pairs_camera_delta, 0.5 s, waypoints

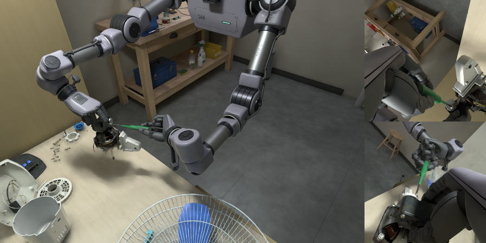R -287 13 843, 21 80 56, 89 8 -44, 37, tips 17 11 125, 22 62 125, 5 65 125, -12 43 55, -28 40 51. L -133 27 818, -95 -11 29, -31 29 -91, 8, tips 13 -33 124, 21 -56 125, 5 -56 125, -12 -43 56, -28 -41 50. Base. Camera 797, -4 -76 -65

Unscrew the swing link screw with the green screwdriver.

R: position x=+2 y=+0 z=-4 rotation rx=-0.1 ry=+0.4 rz=-0.1 grip=-15 thumb thumb_x=+5 thumb_y=+38 thumb_z=-9 index index_x=+0 index_y=-8 index_z=-3 middle middle_x=+0 middle_y=-11 middle_z=-5 ring ring_x=+0 ring_y=-1 ring_z=+1 little little_x=+0 little_y=+0 little_z=+0 | L: position x=-3 y=-2 z=+1 rotation rx=+39.9 ry=+2.7 rz=-11.3 grip=-8 thumb thumb_x=+12 thumb_y=-29 thumb_z=-12 index index_x=-1 index_y=+16 index_z=-7 middle middle_x=+0 middle_y=+15 middle_z=-8 ring ring_x=+0 ring_y=+0 ring_z=+0 little little_x=+0 little_y=+0 little_z=+0 | base forward=+0 left=+0 turn_left=+0.0
